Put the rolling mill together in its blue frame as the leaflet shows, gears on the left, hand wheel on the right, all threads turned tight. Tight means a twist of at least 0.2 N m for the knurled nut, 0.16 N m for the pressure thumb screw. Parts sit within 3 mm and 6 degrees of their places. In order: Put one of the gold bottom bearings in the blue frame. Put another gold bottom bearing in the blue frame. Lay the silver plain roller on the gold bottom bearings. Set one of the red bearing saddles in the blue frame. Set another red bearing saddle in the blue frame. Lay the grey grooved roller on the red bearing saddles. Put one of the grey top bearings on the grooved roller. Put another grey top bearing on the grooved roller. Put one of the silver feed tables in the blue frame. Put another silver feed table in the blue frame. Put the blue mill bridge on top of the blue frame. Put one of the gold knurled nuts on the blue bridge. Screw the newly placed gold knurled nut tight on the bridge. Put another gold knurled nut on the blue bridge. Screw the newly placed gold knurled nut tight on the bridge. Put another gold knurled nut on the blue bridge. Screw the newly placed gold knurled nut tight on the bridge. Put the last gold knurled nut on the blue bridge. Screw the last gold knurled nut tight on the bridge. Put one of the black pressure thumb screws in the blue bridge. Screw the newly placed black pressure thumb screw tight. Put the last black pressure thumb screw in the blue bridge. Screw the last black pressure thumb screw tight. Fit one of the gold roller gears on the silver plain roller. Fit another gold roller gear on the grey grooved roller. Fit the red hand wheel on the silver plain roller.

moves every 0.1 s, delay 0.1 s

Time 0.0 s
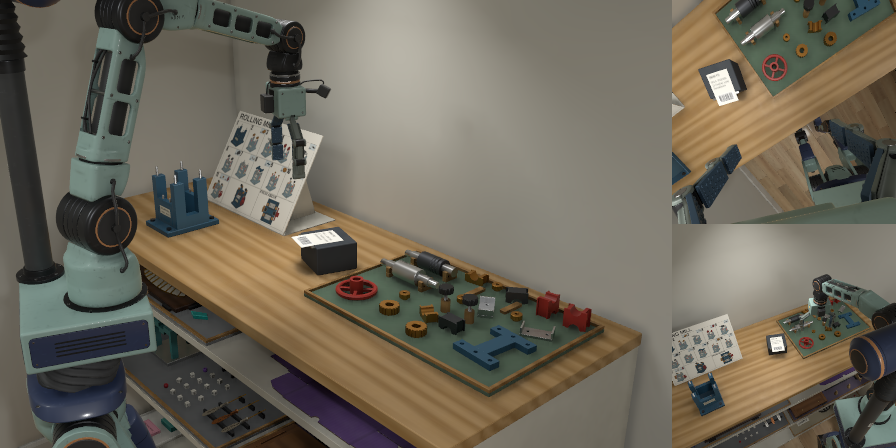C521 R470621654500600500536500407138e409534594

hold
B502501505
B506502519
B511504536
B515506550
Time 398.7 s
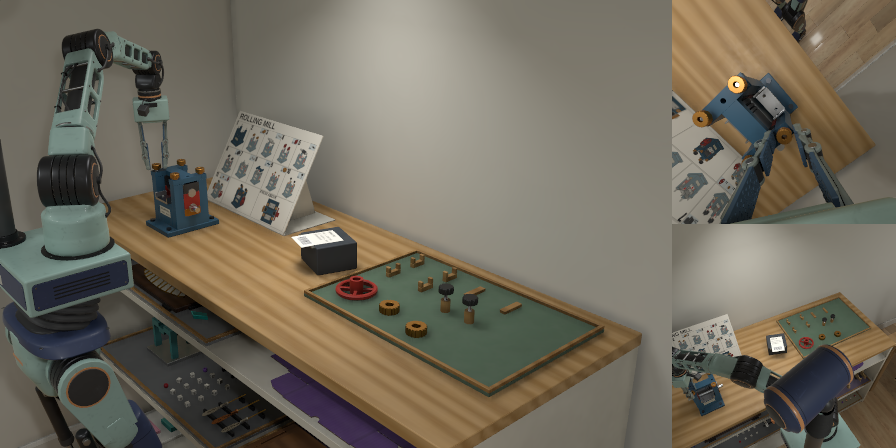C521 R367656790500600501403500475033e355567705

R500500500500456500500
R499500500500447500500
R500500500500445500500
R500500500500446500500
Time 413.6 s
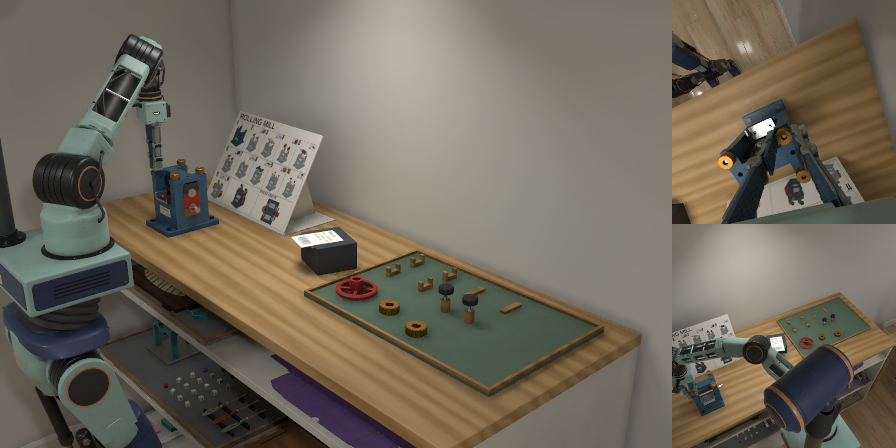C521 R367657790499600501454499589024e383571704

R500500500499554500500e492497500
R500500500499554500500
R500500499499554500500
R500500499499554500500
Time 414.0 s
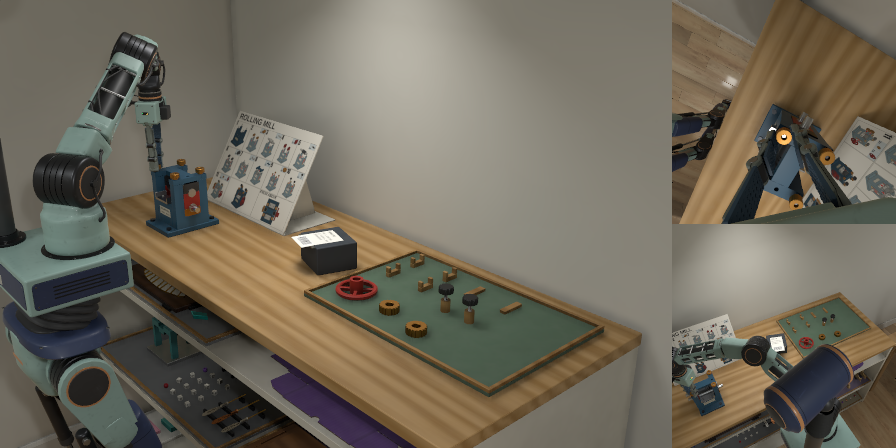C521 R367657790499600501533500594024e379569704

R501500499499555500500
R501500499499554500500
R500500499499554500500
R500500499499555500500
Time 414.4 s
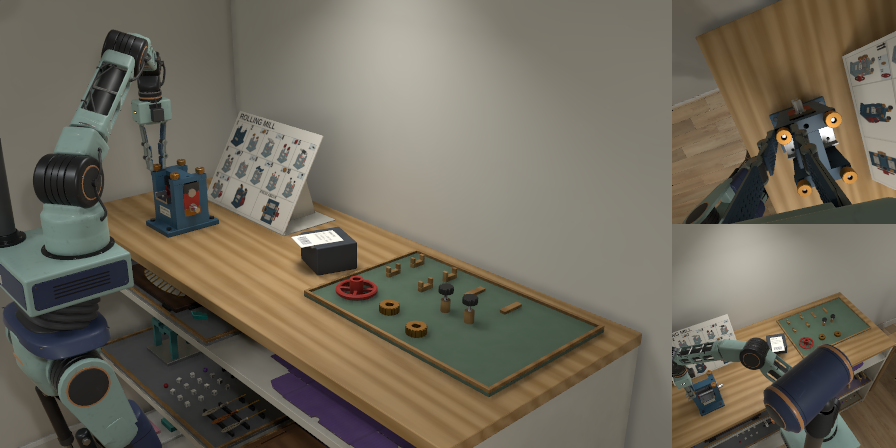C521 R367657790499600501592501539024e374567704

R500500499499555500500
R500500499499555500500
R500500499499555500500
R500500499499555500500
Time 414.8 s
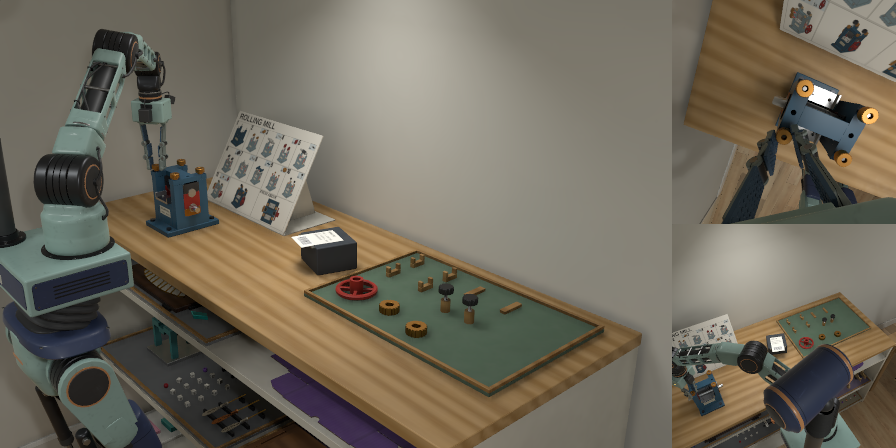C521 R367657790499600501591501458024e369566704

R500500499500555500500
R500500499500553499500
R500500499499554499500
R501499499499555500500
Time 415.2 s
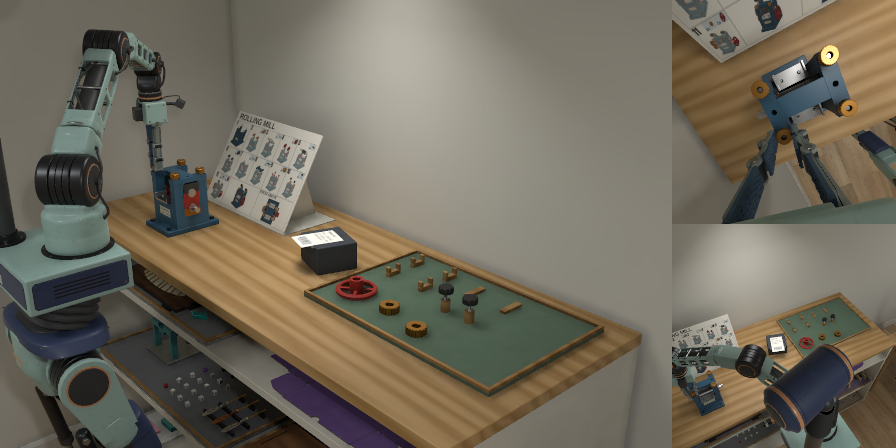C521 R367657790499600501531501405024e363566704

R501499499499555500500
R501499499500554500500
R501499499500555499500
R501499500499555499500
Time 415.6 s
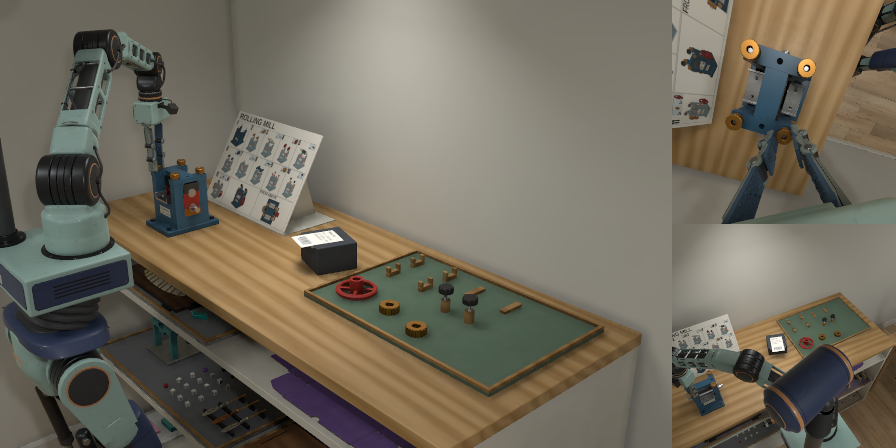C521 R367657790499600501451500413024e359566705

R501499500499555500500
R501499500500551500510
R501499500500532499508
R501499500500511499500
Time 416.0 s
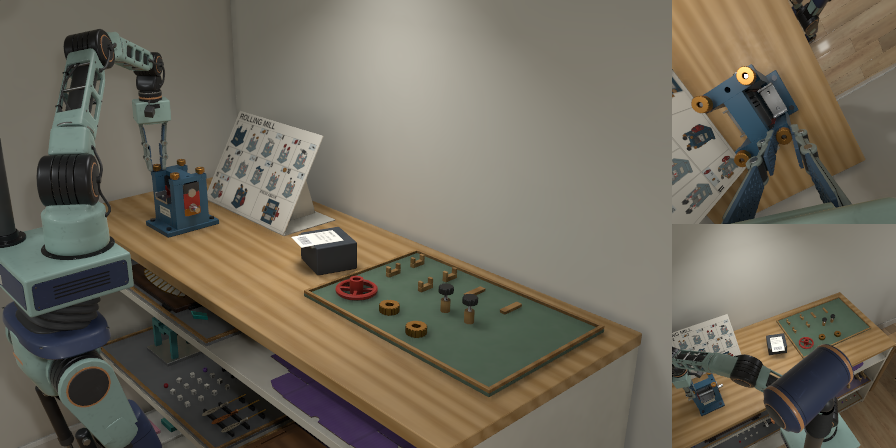C521 R367657790499600501404500472028e354567705

hold
R499501500500496500500
R499501500500476500500
R500500500500456500500
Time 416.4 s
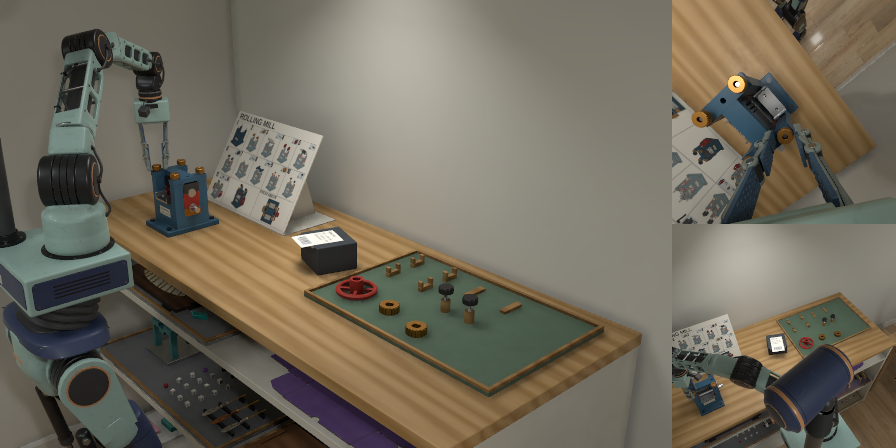C521 R367657790500600501405500469033e355567705

R501500500500448500500
R500500500500446500500
R499500500500445500500
R500500500500445500500
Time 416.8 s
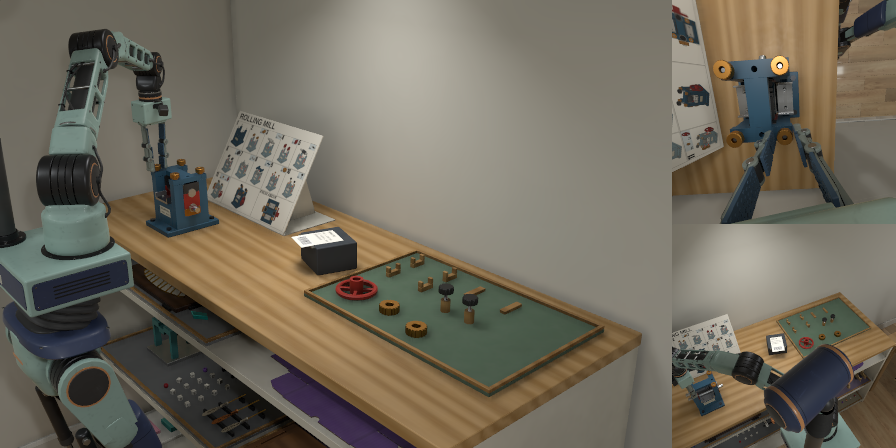C521 R367657790500600501455501411032e360566705

R500500500500446500500
R500500500500445500500
R500500500500446500500
R500500500500445500500
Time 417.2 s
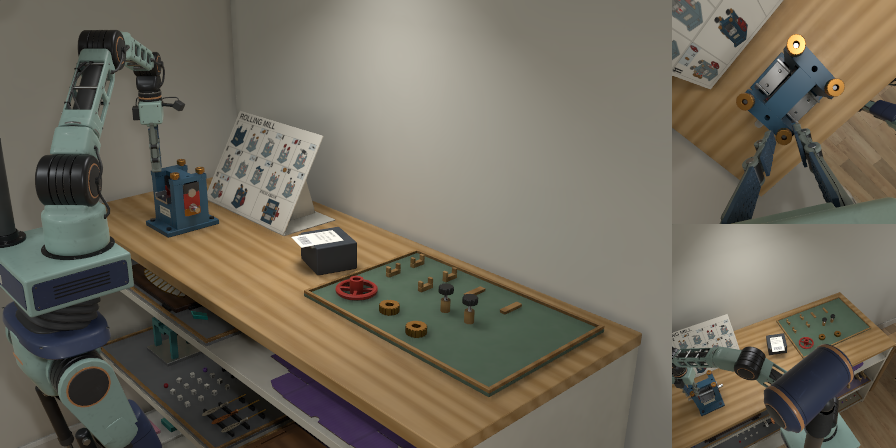C521 R367657790500600501537501407032e365566704

R499500500500446500500
R500500500500446500500
R500500500500446500500
R500500500500446500500
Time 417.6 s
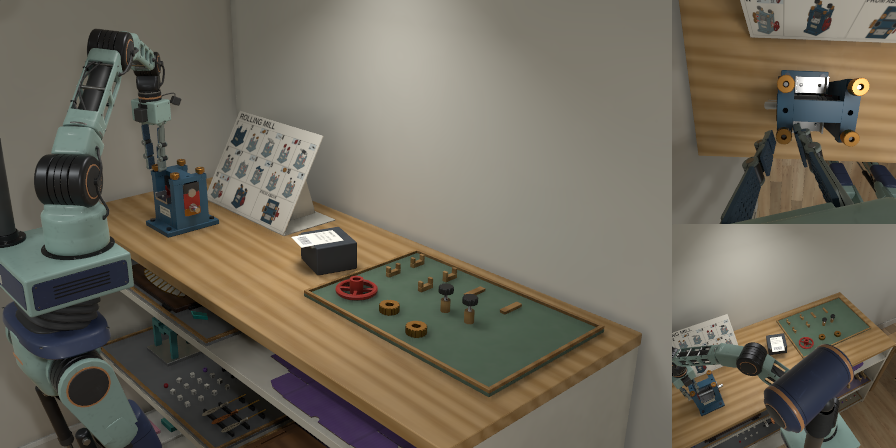C521 R367657790500600501593501464033e370566704

R500500500500446500500
R500500500500446500500
R500500500500446500500e514505500
R500500500500446500500
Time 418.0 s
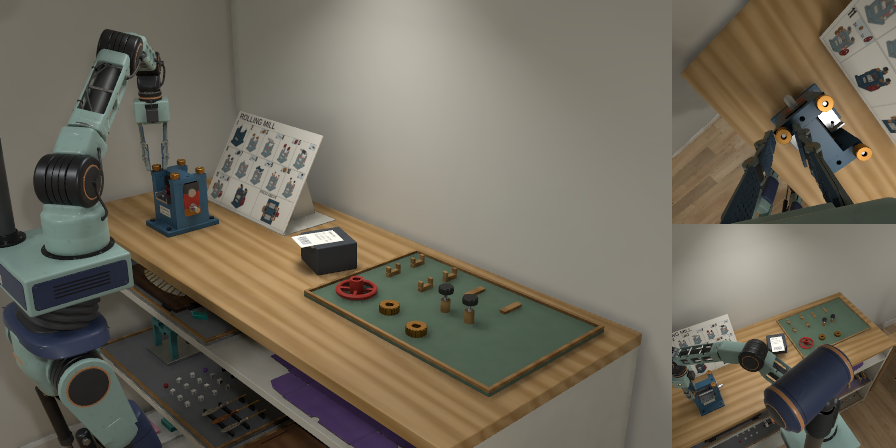C521 R367657790499600501590500544032e375568704

R500500500500445500500
R499500500500445500500
R499500500501446500500
R500500500501445500500
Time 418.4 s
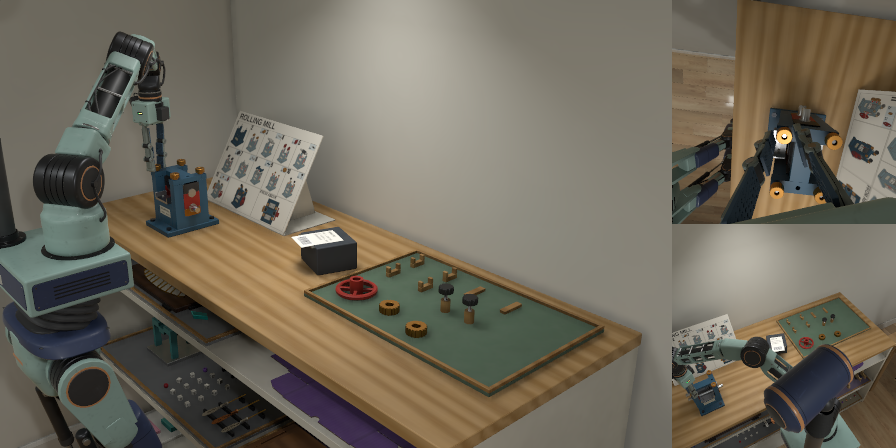C521 R367657790499600500528500596032e380570704

R500500500500445500500
R500501500500449500481
R500501500500469500500
R500500500500490500500
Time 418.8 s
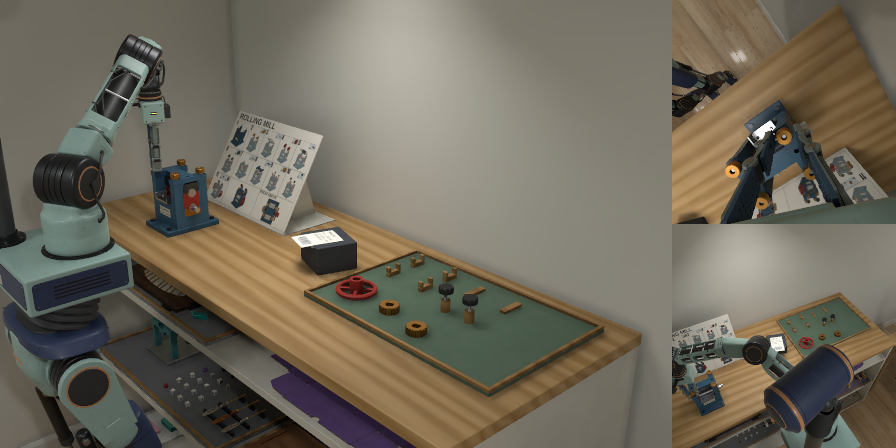C521 R367657790499600500453499588029e384572705

hold
hold
hold
R500500500500523500500
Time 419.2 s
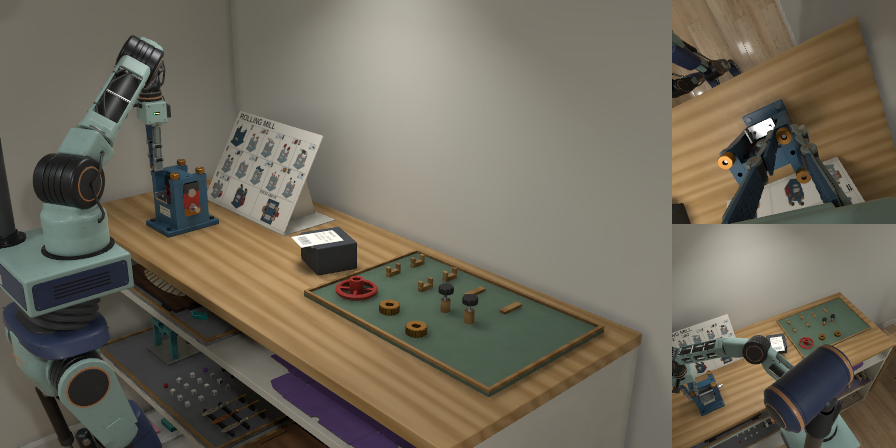C521 R367657790499600500450499587025e384572705

R500500500500546500500
R500500500500554500500
R500500500500554500500
R500500499499555500500
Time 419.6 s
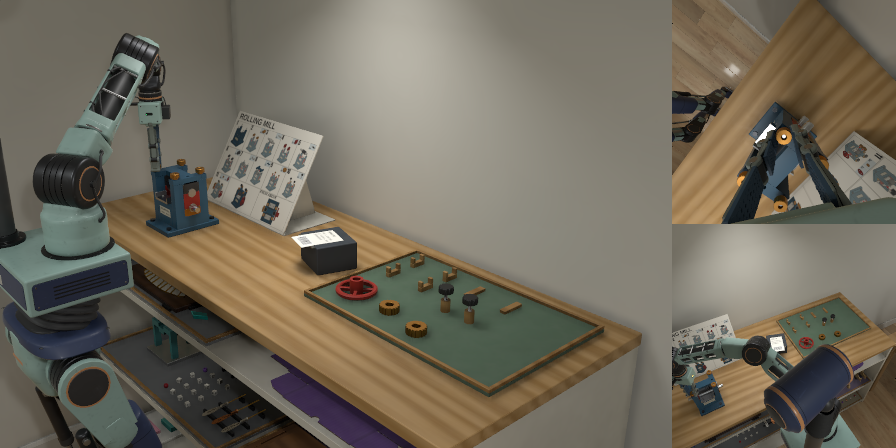C521 R367657790499600501513499599025e380569704

R500500499499554500500
R500500499499554500500
R500500499499554500500
R500500499499554500500
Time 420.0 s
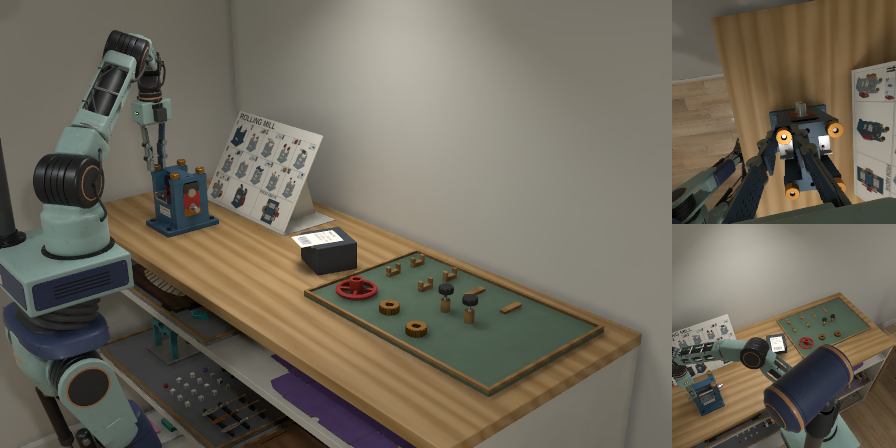C521 R367657790499600501581500558025e375568704

R500500499499555500500
R500500499499555500500
R500500499499554500500e492499501
R500500499499554499500
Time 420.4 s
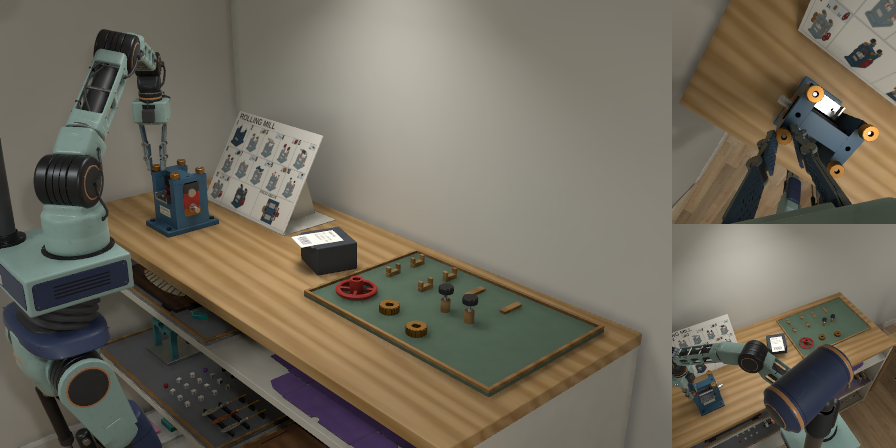C521 R367657790499600501598501479025e370567704

R500500499499554499500
R500500499500554500500
R501500499500555500500
R501499499500554500500
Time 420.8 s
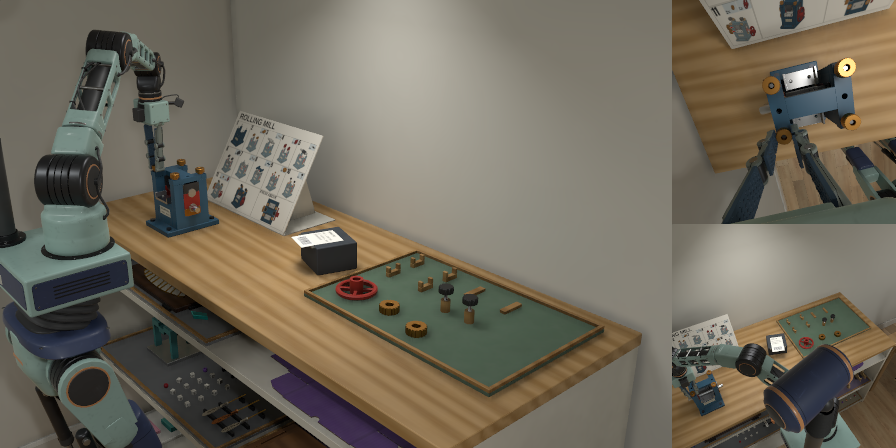C521 R367657790499600501550501413025e365566704

R501499499499554500500
R501499499499554500500
R501499499500555499500
R501499499500554499500
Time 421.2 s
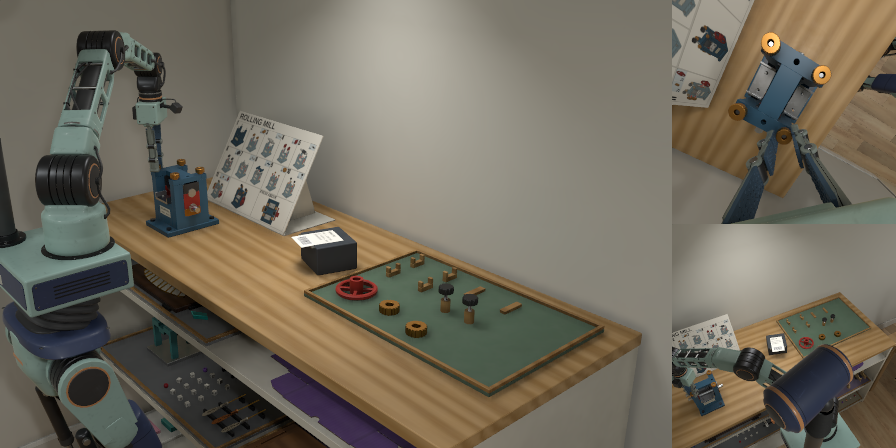C521 R367657790499600501470500404025e360566705

R500500500500495500500
hold
R500499500
hold
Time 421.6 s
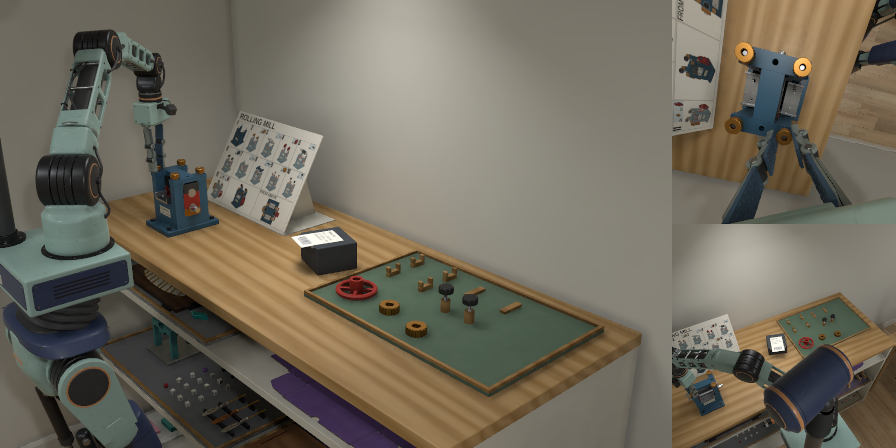C521 R367657790499600501465500406024e361566705

hold
R500499500500519500500
R500499500500537500500
R500499500500543500500
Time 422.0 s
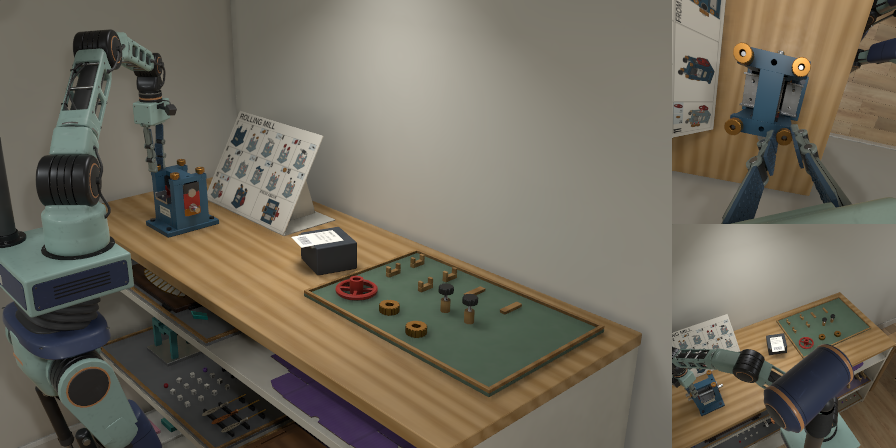C521 R367657790499600501448500415025e359566705

R500499500500543500500
R501499500500543500500
R501499500500540500500
R501499500500525500500
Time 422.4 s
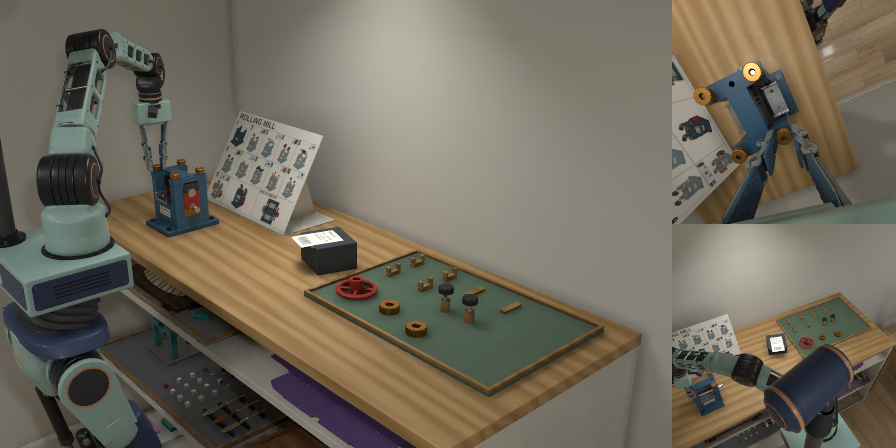C521 R367657790499600501407499463025e355567705

hold
hold
hold
R501499500500500500512
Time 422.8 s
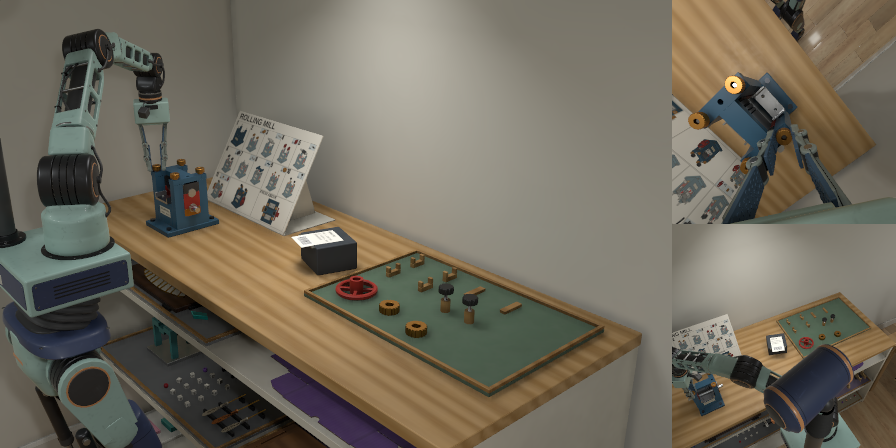C521 R367657790499600501403499477024e355567705

hold
hold
hold
R499496500
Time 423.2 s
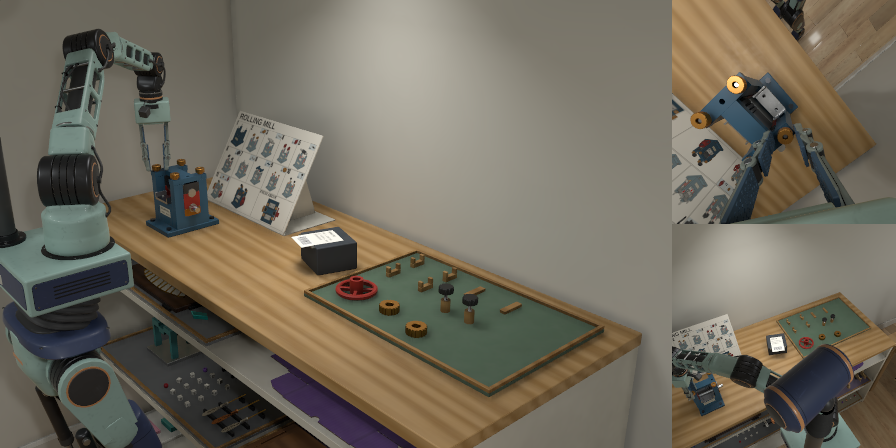C521 R367657790499600501403499477036e355567705

R499489499
R503476497
R509463492500499500500
R521461483500496499500
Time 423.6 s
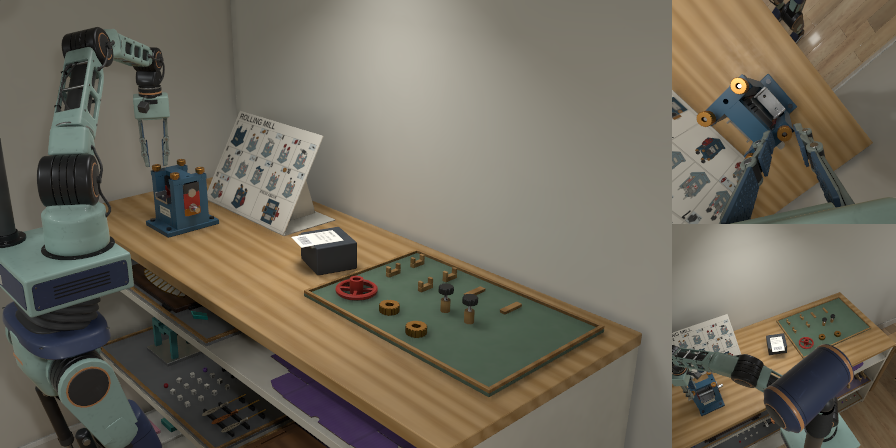C521 R368652789499600501403499477036e355565704

R534473471499493497500
R543489463499492496500
R546500461499492496500
R547505460498491497500
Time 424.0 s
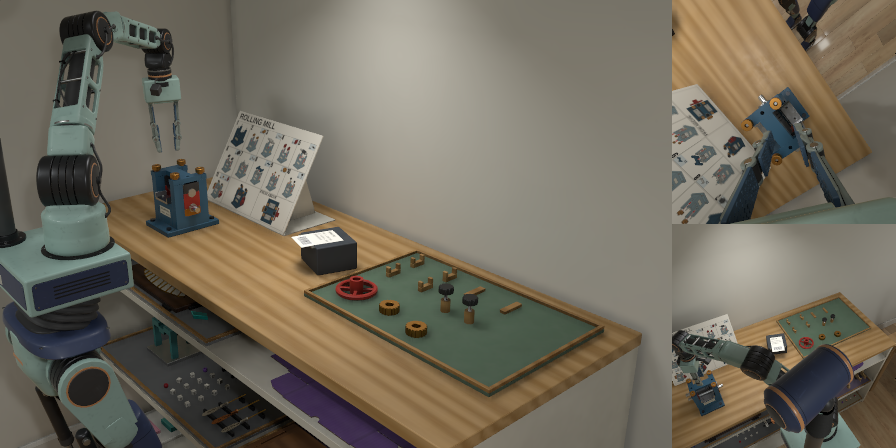C521 R384640776503600501406504467036e360551691

R547507460498491496500
R546507461498491496503
R546507460498491496500
R547507461498492496500
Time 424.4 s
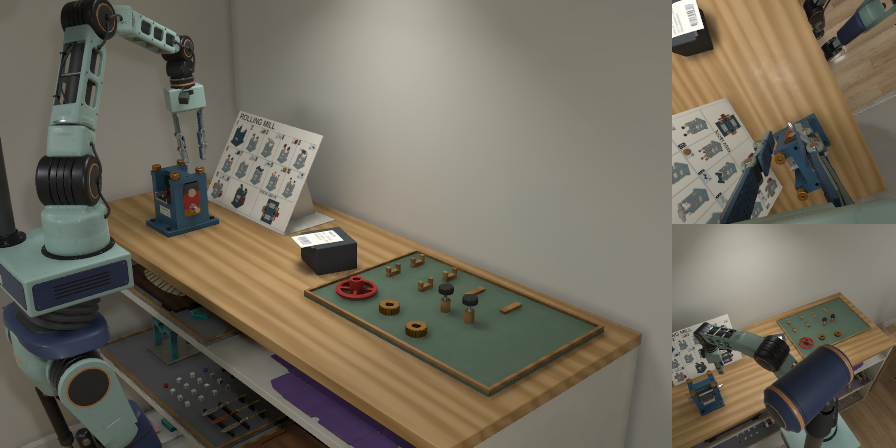C521 R404643758509600500412508454038e366545681

R548507460498491496500
R547506460498491496500
R546506460498492496500
R546507460498492496500
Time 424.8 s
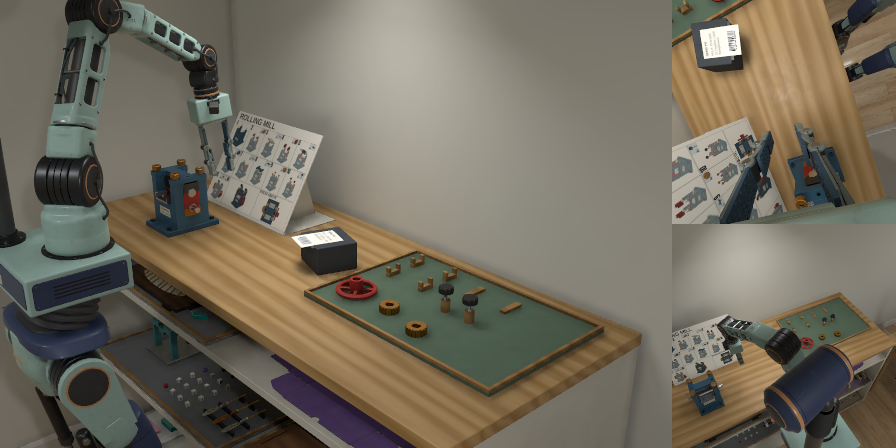C521 R425646741514599499419511442039e371541674

R547507460498491496500
R547507460497491496503
R547507460497491496503
R547507460497492496500
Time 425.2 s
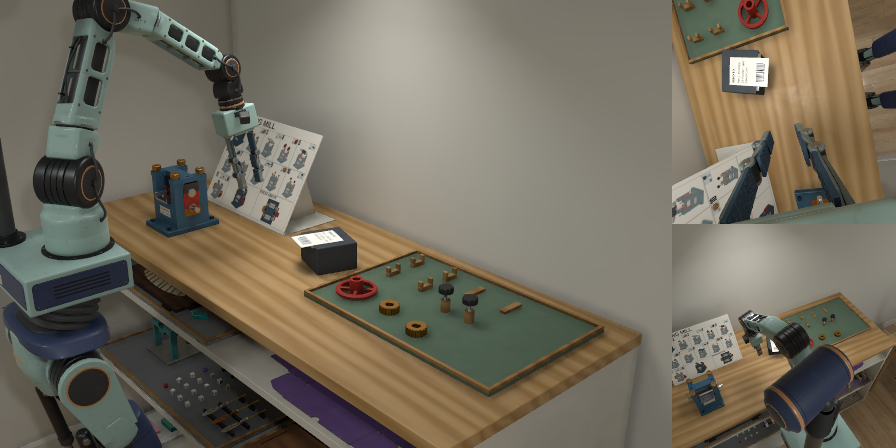C521 R446650723520598498429514431042e377540670

R546506461498492496500
R545507461497492496500
R546507461497492496500
R547507461497491496500
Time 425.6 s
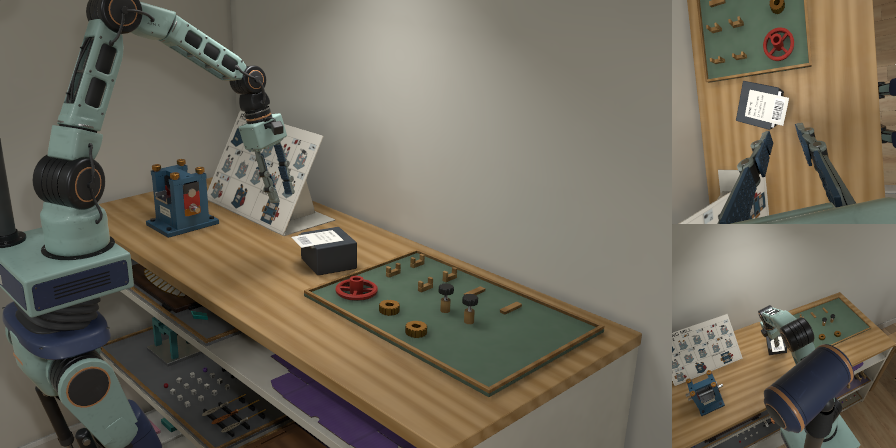C521 R467653706526597497439514422042e386542667

R547507460497491496500
R546507461497492496500
R546506461497492496500
R546507460497492496503
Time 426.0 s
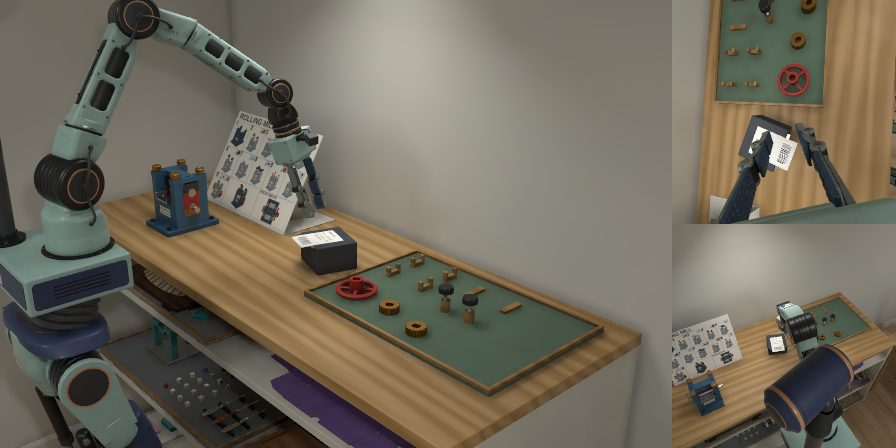C521 R488656688531595497450514414042e397545664

R546507461497492495500
R547507461496492495500
R547507460496491496500
R547507460496491496500
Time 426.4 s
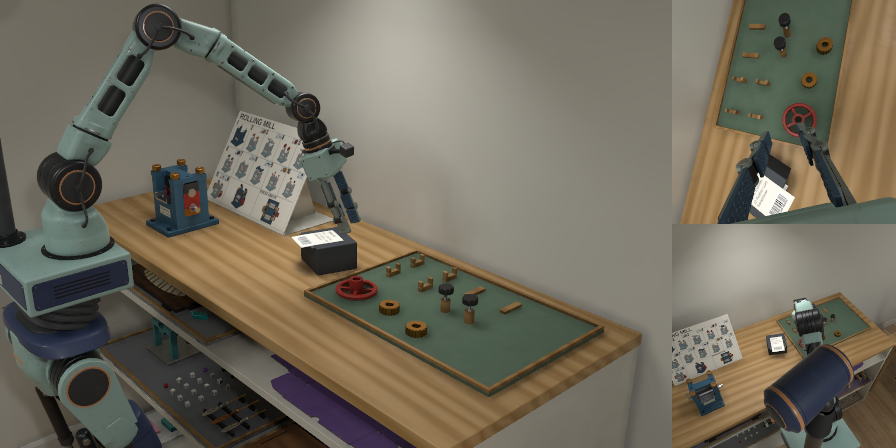C521 R508659671537593496462511408045e410551658

R547507461497492496500
R546507461497492496500
R547507460496492496500
R546507461496492496503
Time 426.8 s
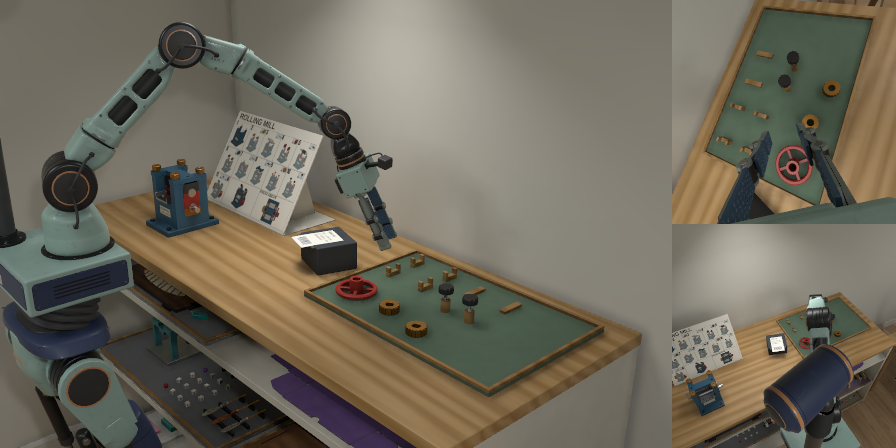C521 R529662653542591496475507404045e424560649

R546507462496492495500
R542506465496493495500
R535505470496494496500
R527504479497496497500
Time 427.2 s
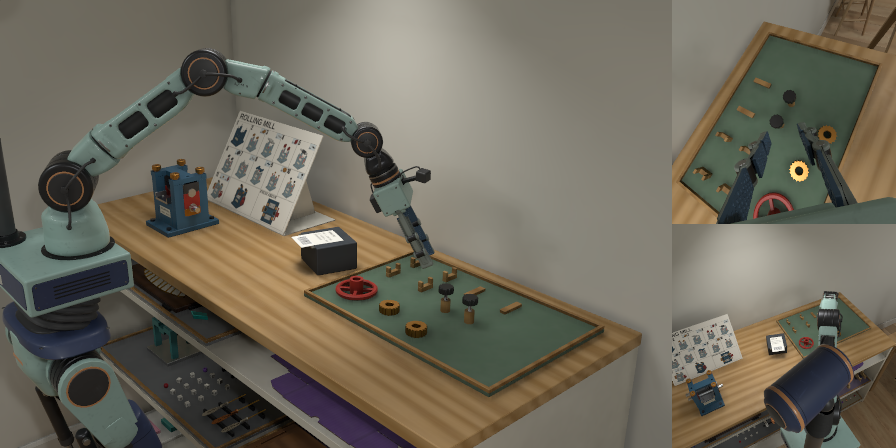C521 R548665636547588495486502401048e435572639

R519503486499497498500
R512502492499498498500
R507501494
R504500498
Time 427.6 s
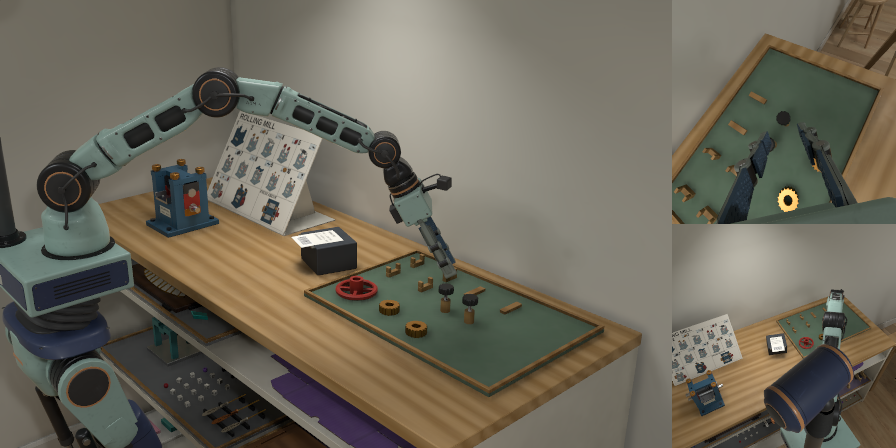C521 R556666630549587495490500400048e438577636

hold
hold
hold
hold
hold
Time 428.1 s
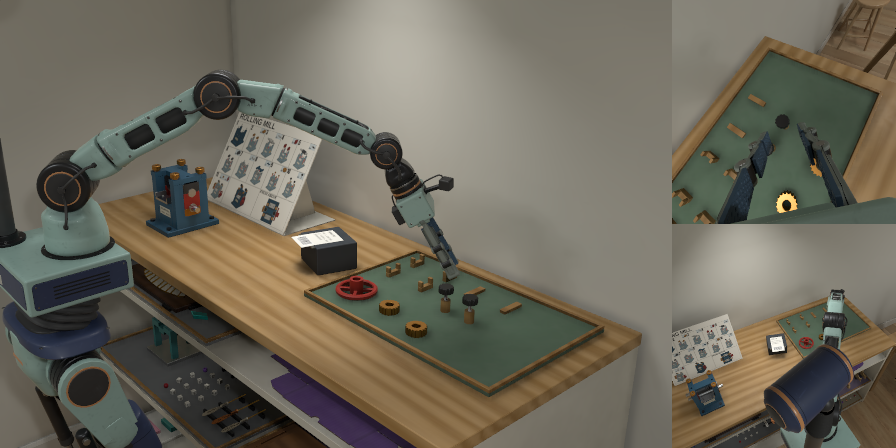C521 R556666630550587495490500400048e439578636

R504506500500499500500
R510514500
R515524500
R518528501
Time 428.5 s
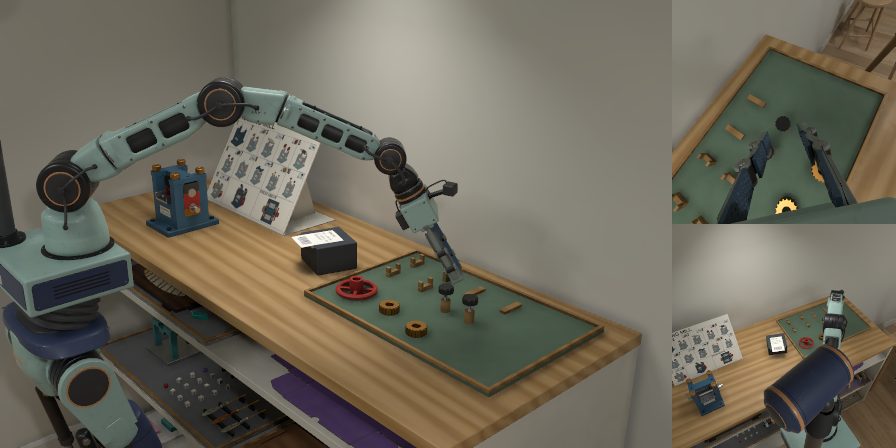C521 R559670630549587495491500400048e440581636

R518528500
R516525499501499499500
R511519499
R507513499
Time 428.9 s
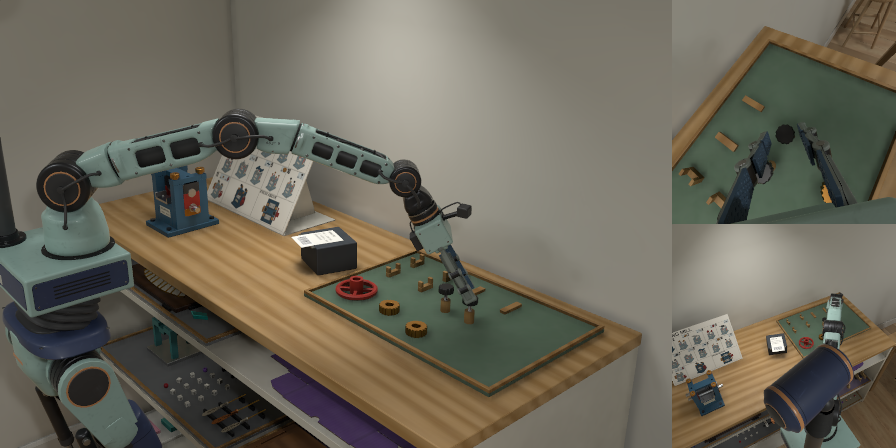C521 R566682630549587496492501400048e447597635

hold
R501502500
R500500500
R500500500500500500475
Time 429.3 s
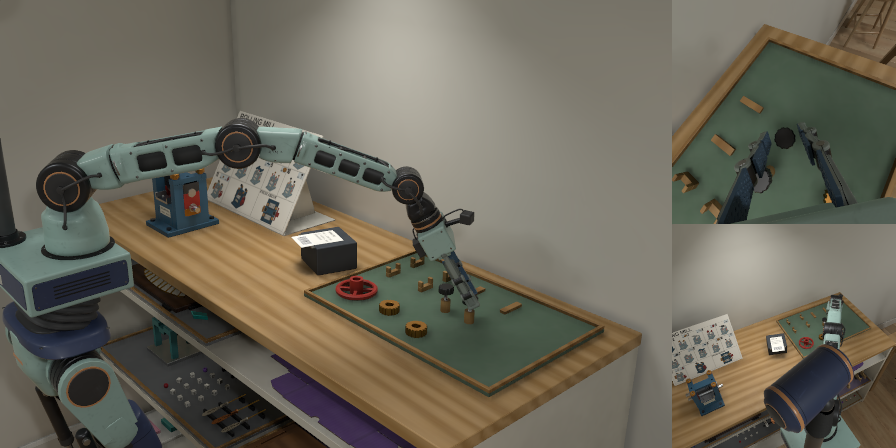C521 R568684630550587496492501400048e448602634

hold
hold
hold
hold
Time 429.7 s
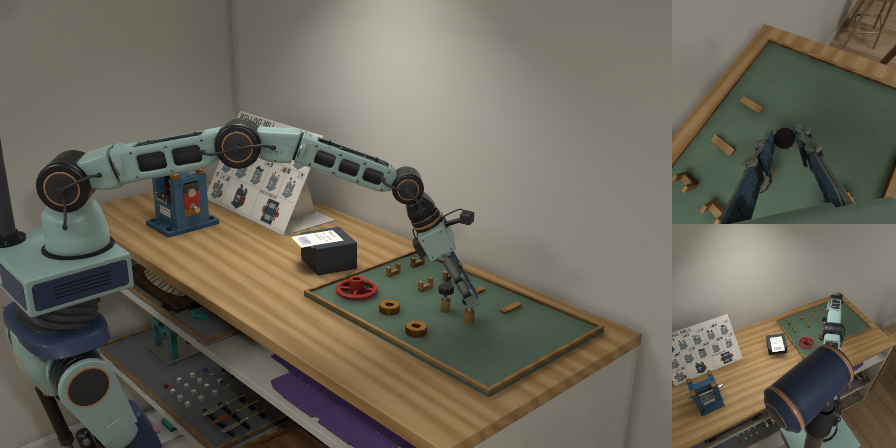C521 R568684630550587496492501400033e448602634

hold
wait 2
R499493498
R497485496
R497476497
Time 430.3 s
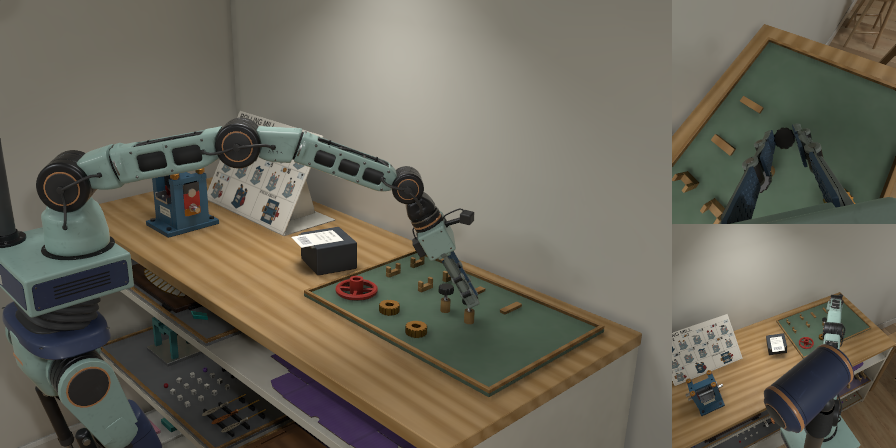C521 R568683630550587497492501400032e448601634

R497472498
R492466504499499501500
R484463514499497501500
R471470526499495502500
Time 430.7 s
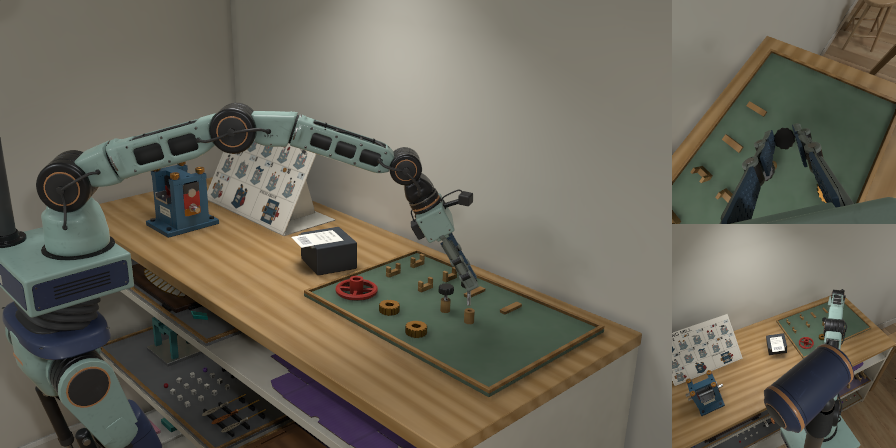C521 R565669630550587497493501400032e443587635

R460480535499493503500
R454487540499492504500
R453490541500491504500
R454492540500491503500
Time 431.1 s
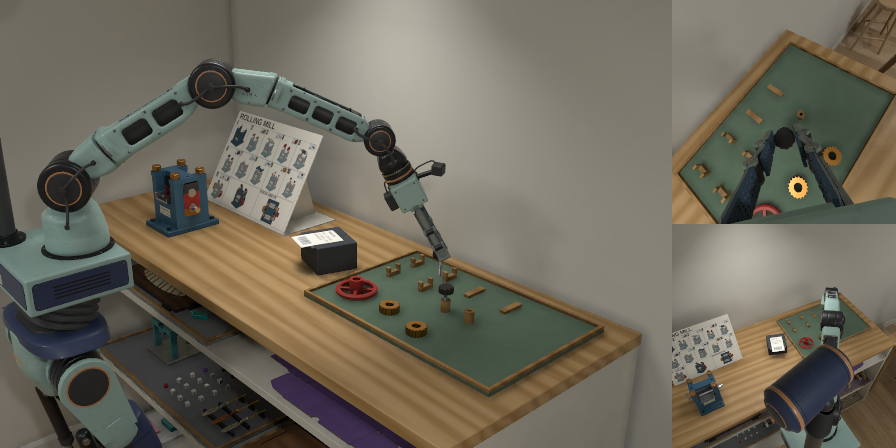C521 R547661646547588501504499400032e431566641

R454492540500491503500
R453491541499491503500
R453492541499491503500
R454492541500491503500
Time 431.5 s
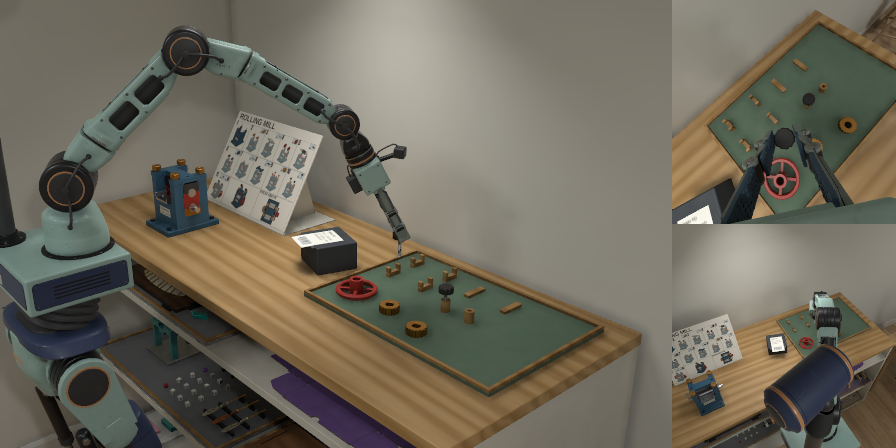C521 R526657664545589506518498402032e417553646

R454492541500491503500
R454492541500491503500
R454492541500490502500
R454491541500490502500
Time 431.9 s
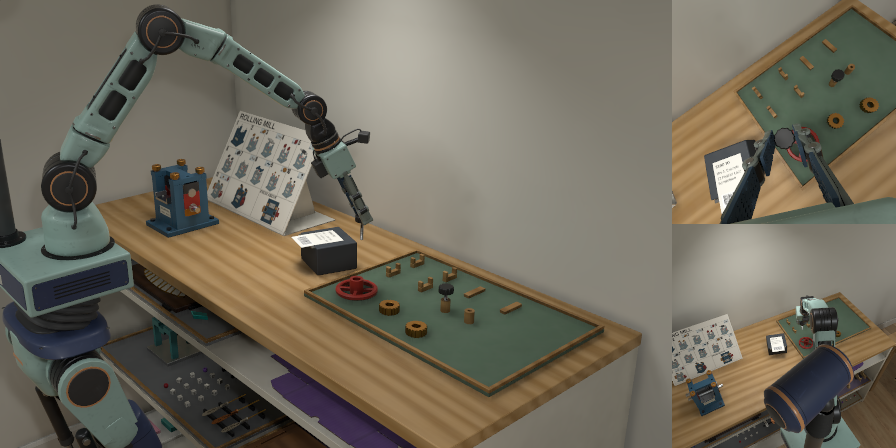C521 R506654681541591512531499405032e405544649

R454491541500491502500
R454492541500491502500
R454492541501491502500
R454491541501491501500
